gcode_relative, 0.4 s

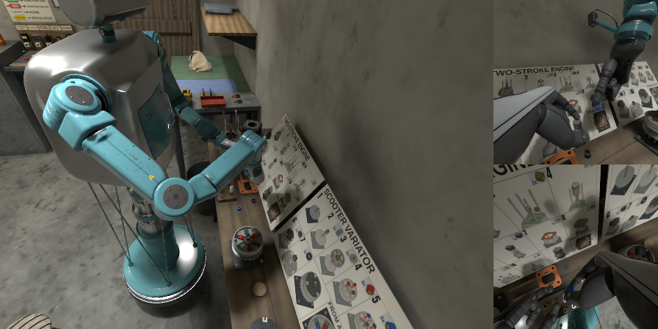R 444 -36 184, -37 66 -65, 51 -45 -74, 2, tips 16 34 124, 16 58 126, 7 44 63. L 421 15 153, 32 -63 -70, -94 -17 -28, 15, tips 15 -25 125, 15 -68 126, 6 -43 74. Base. Camera 445 -732 836, -1 75 -66, 100 6 6

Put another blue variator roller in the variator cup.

T1 G91 G1 X-9.4 Y-77.7 Z-3.7 A-15.6 B-4.6 C3.0 S0.0
T2 G91 G1 X-2.6 Y-44.7 Z-60.0 A9.8 B11.0 C-3.0 S15.5
